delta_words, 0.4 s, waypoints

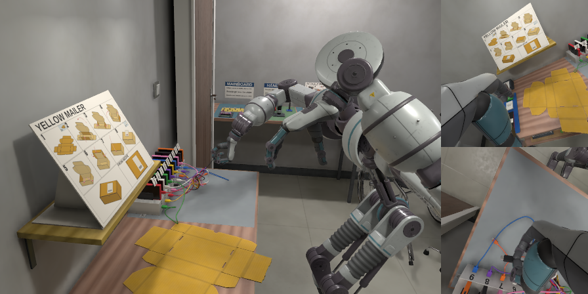R -32 696 1718, -90 40 15, 36 91 -22, 0, tips 23 54 132, 28 67 134, 9 56 79. L 211 346 846, 0 100 0, 100 0 10, 119, tips 21 14 152, 30 -130 154, 6 -130 154. Base. Camera 825, 1 35 94, 100 -2 0

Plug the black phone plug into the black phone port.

R left 28 up 1 away 18 tipnear 7 ccw 16 tipleft 19t505523484i504479485m500500500 L right 0 tipaway 0 B500500500
